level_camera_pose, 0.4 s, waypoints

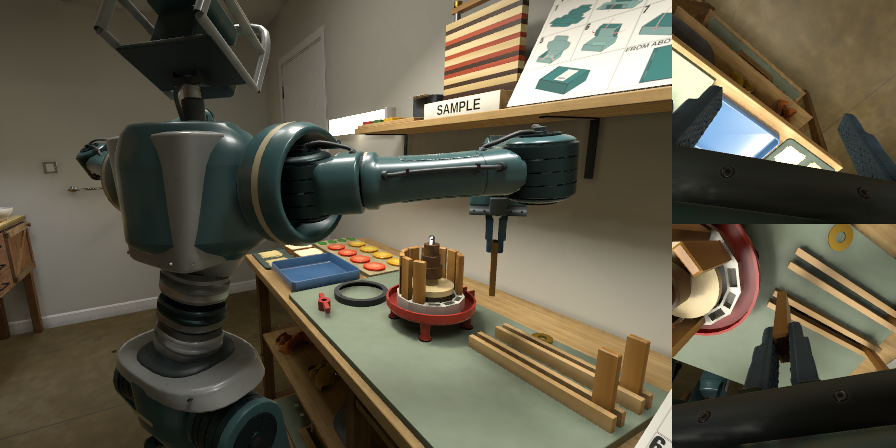R 345 213 753, 0 100 -1, 93 -1 -36, 11. L -380 108 1062, 0 100 0, -82 0 57, 110. Base. Camera 461, 0 20 98, 100 2 0
R586553438500600499593499464011 L405527516500600500418500557110 B500500500

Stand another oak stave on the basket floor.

R574556453500600499582499442000 L405527515 B500500501
